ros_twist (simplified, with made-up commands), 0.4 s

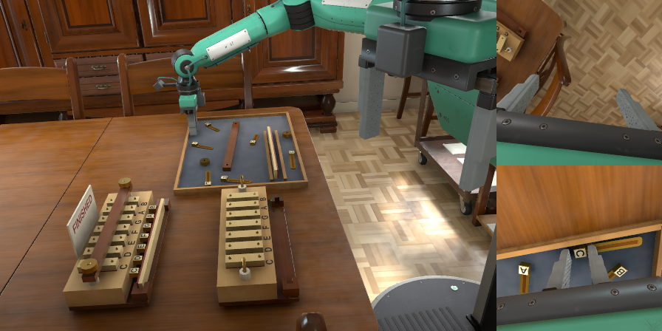R 675 -545 26, -1 0 -100, -16 -99 1, 25. L 484 398 388, 0 0 -100, -33 94 0, 110. Base. Camera 685 733 576, -12 -87 -48, -98 17 -6

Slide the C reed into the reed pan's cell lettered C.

right_twist: {linear: {x: 0.000, y: 0.000, z: -0.003}, angular: {x: 0.00, y: 0.00, z: 0.00}}
right_gripper: {position: 0.000}
left_twist: {linear: {x: 0.000, y: 0.000, z: 0.000}, angular: {x: 0.00, y: 0.00, z: 0.00}}
left_gripper: {position: 0.110}
cmd_vel: {linear: {x: 0.000, y: 0.000}, angular: {z: 0.000}}
